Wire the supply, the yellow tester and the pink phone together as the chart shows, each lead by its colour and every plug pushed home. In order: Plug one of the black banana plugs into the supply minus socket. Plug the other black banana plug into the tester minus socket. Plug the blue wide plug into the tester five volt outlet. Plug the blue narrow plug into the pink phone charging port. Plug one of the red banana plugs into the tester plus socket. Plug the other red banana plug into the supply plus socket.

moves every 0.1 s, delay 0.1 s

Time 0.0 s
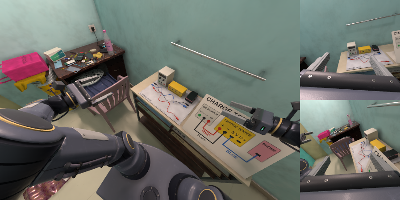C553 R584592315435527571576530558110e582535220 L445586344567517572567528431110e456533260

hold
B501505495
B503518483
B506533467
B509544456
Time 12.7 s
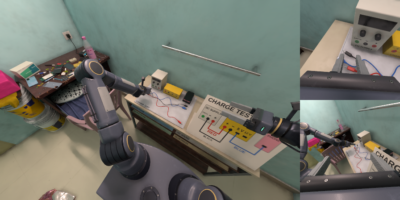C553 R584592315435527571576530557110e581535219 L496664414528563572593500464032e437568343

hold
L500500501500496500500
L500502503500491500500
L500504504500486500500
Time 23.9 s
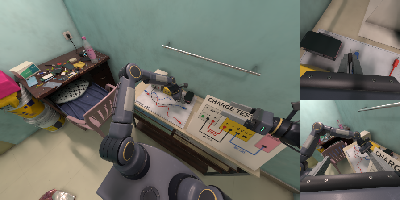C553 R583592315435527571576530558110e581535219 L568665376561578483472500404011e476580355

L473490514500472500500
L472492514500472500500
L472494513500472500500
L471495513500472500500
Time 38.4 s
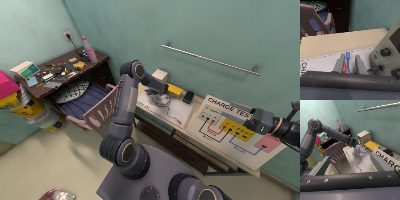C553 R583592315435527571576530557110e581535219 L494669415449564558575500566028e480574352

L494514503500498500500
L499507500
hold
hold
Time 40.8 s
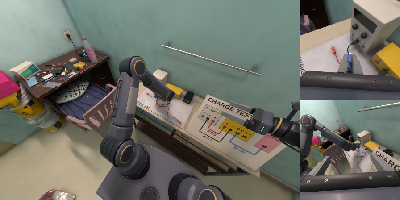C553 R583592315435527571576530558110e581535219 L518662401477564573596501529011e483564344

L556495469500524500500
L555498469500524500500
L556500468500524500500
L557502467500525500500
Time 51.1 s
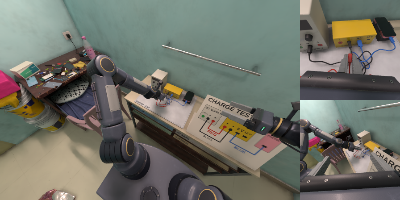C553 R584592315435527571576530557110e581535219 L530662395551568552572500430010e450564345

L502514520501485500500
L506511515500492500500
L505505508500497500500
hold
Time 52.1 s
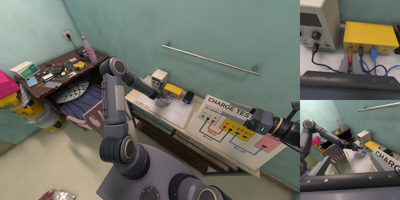C553 R584592315435527571576530557110e581535219 L531668403540568561583500445010e459569350

L503499504
L503500504
L503499505
L504498506
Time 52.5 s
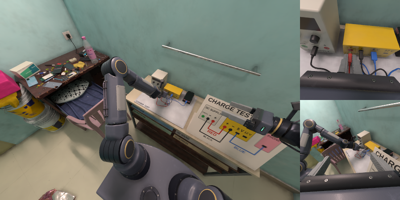C553 R584592315435527571576530557110e581535219 L533668405540568561584500445010e461569350

L505498506
L505498507
L505498508
hold
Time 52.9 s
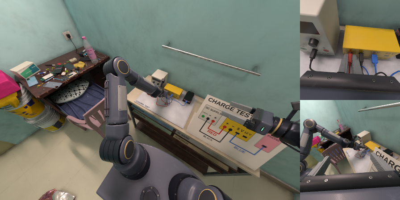C553 R584592315435527571576530557110e582535219 L534668407540569560584500445010e463569350

hold
L501498501
L499498498
L499498497
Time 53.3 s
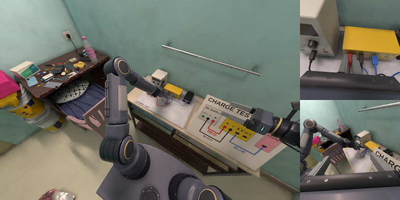C553 R584592315435527571576530557110e581535219 L534668408540569561583500445010e463569350

hold
hold
L499498497500500500515
L499498497500500500513
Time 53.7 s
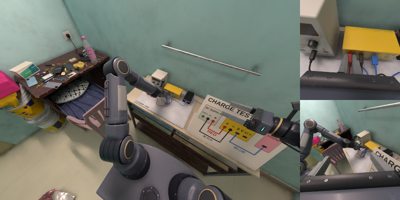C553 R583592315435527571576530557110e581535219 L534668407540568561584500445010e463569350

hold
hold
hold
hold
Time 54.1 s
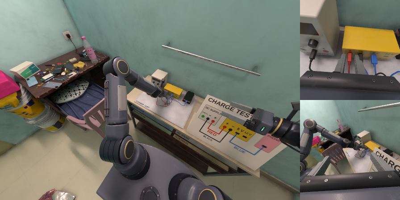C553 R583592315435527571576530558110e581535219 L534668407540568561584500445023e463569350

L498493498
L494481493
L489477491500493500500
L484485494501482500500
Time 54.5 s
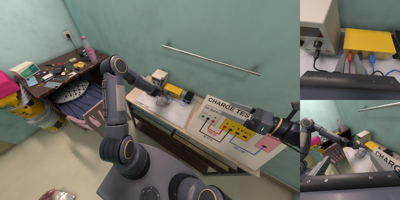C553 R583592315435527571576530558110e581535219 L532663405539568562584500446023e462566348

L481494497501475500500
L479498498501472500500
L478500498501471501500
L478501498501471501500
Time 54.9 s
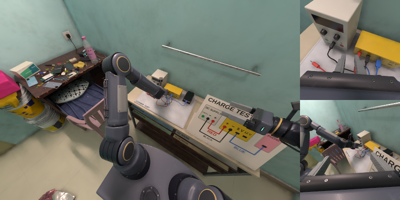C553 R584592315435527571576530557110e581535219 L524660404515567572598500480023e466561344

L479501498501471500503
L478502497501471500500
L479503496500472500500
L480503495500473500500
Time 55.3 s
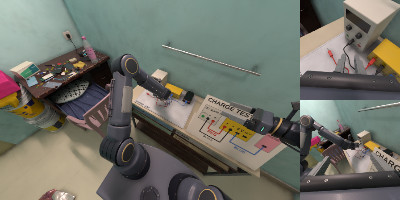C553 R583592315435527571576530557110e581535219 L515661403483567572597501523025e474563346

L480504495501472501500
L480504495501472501500
L482504495501475500500
L486503495501482500500
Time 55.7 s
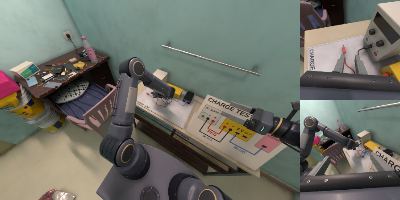C553 R583592315435527571576530557110e581535219 L506663401455566560580500560026e480568348

L491501497500489500500
L496500499500495500500
L499500499
hold
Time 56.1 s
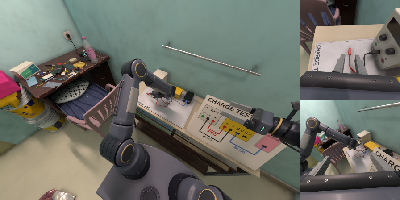C553 R583592315435527571576530557110e581535219 L503664400447566553571500571026e482570349

hold
L493506506
L486513513500499500500
L482519517
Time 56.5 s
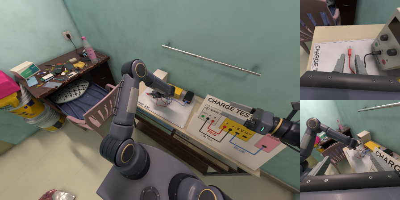C553 R583592315435527571576530557110e581535219 L501666402446566553571500571026e482571350

L483520517
L488518510
L494514504501500500500
L499507500
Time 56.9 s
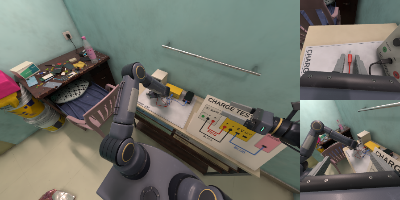C553 R583592315435527571576530557110e581535219 L496674408446566552570500571026e481577353

hold
hold
L500499499500500500474
hold
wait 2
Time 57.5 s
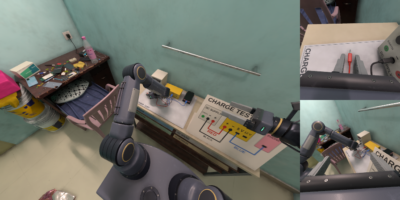C553 R583592315435527571576530557110e581535219 L496675408446565553570500572024e481578354

hold
L499500500
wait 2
L499486495500504500500
L500473492500509500500
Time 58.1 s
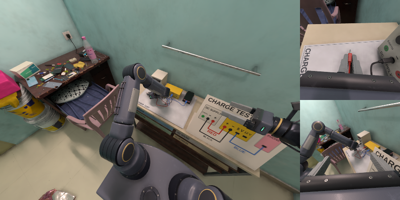C553 R583592315435527571576530557110e581535219 L496675408446565553570500572010e481578354

L505473494500517500500
L510481499500525500500
L513487502500528500500
L513489503500529500500
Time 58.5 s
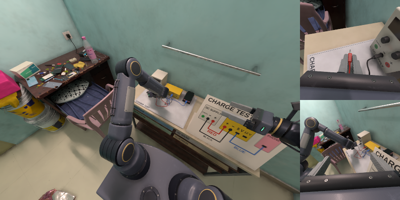C553 R583592315435527571576530558110e581535219 L498666406460565564585500553010e475567348

L513492502500529500500
L513493501500530499500
L513495501500529499500
L514497500500529500500
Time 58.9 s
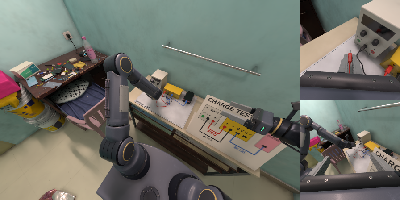C553 R583592315435527571576530558110e581535219 L504662407492565575599500511010e466561344

L514499499500530500500
L514500500500529500500
L514506503500526499500
L513512506500522499500
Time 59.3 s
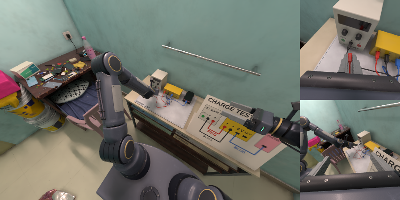C553 R584592315435527571576530558110e581535219 L510662408524566572595501467010e456560343

L512514511500516500500
L511511513500509500500
L507506508
L502501502
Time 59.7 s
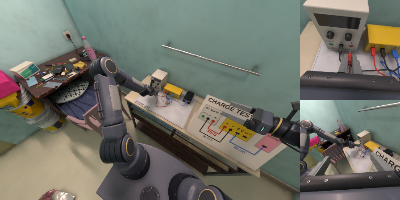C553 R584592315435527571576530557110e581535219 L516667412541566563584501446010e450568347

hold
hold
L501499501
L502498503
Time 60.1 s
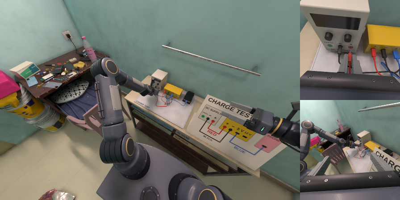C553 R584592315435527571576530557110e581535219 L516668412541566563584500445010e450569348

L503499504
L503499504
L503499504
L503499505
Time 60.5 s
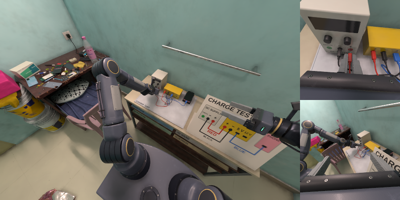C553 R584592315435527571576530557110e581535219 L518668414541566563584500445010e452569349

L504499506
L504499507
L504499507
L505499508
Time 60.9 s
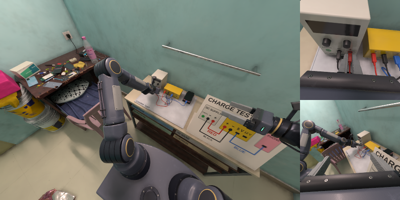C553 R584592315435527571576530557110e582535219 L519668416541566563584500445010e454569349

L504499507
L502498504
L500499501
L499498499
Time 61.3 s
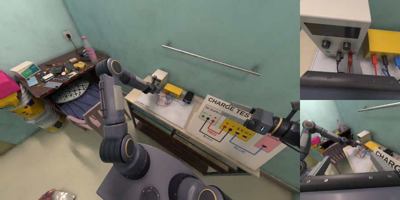C553 R584592315435527571576530557110e582536220 L520668417541567562584500445010e455569350

L499498498
L499498498
hold
hold
L499498498500500499515
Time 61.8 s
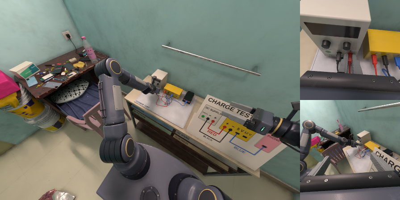C553 R583592315435527571576530557110e581535219 L519668417541566563584500445010e454569349

L499498498500500499513
hold
hold
hold
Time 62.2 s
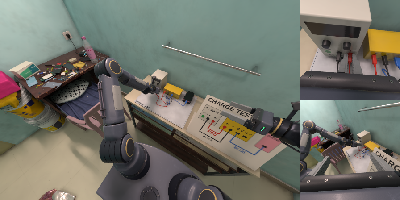C553 R583592315435527571576530557110e581535219 L519668417542566563584500445011e453570349

hold
L498493497
L495481492
L497473479
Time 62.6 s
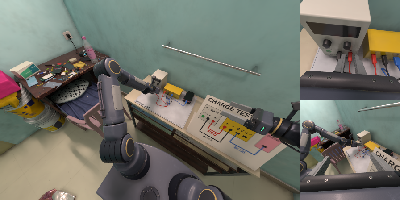C553 R584592315435527571576530557110e581535219 L519666416542566563584500445023e453569348

L502472463501500500500
L506475452
L508477447
L509478447500500499522
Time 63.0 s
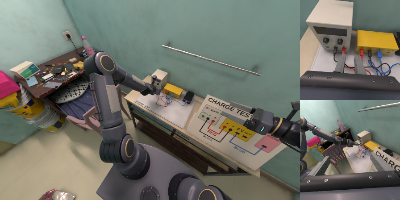C553 R583592315435527571576530558110e581535219 L519655402542565564584500445023e452557339

L509478447
L508481453
L506486465
L503491478501500500500
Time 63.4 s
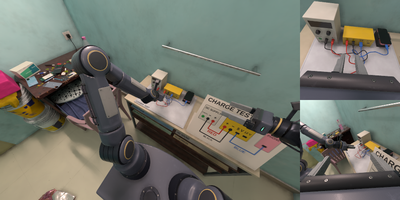C553 R584592315435527571576530558110e581535219 L523646380542564564584500445034e452547327

L501495490
hold
hold
hold
